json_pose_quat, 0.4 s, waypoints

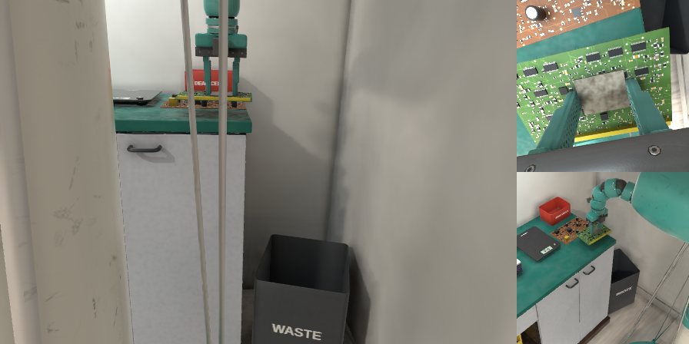R 597 -196 806, 6 -1 -100, -7 -100 0, 49. Camera -286 -189 899, 94 -11 -31, -10 -99 4
{"arm": {"position": [0.597, -0.196, 0.806], "rotation": [0.002, 0.999, -0.036, 0.030], "gripper": 0.049}}

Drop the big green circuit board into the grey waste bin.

{"arm": {"position": [0.606, -0.347, 0.811], "rotation": [0.010, 0.994, -0.087, 0.072], "gripper": 0.039}}
